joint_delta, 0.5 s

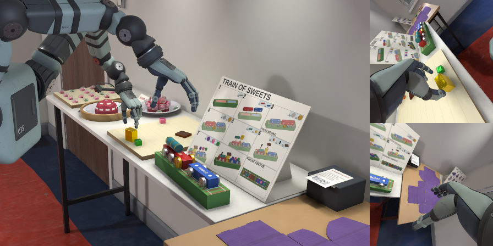R joints 152 11 48 88 55 -26 -15, 550 -88 328, 0 0 -100, 100 0 0, 81, tips 13 -10 103, 18 89 104, 3 90 105, -11 90 102. L joints 153 34 -66 115 -55 -26 -85, 308 455 83, -1 0 -100, -78 62 0, 33, tips 12 -8 104, 13 -71 106, 5 -36 62, -8 -34 56. Torso joints 625. Base. Camera 729 -1238 685, -12 94 -33, 99 13 1

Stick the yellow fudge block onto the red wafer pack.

R500500500501500500500500 L462537530494513535474494t500494500i500504500m500500500r500500500 B500500500
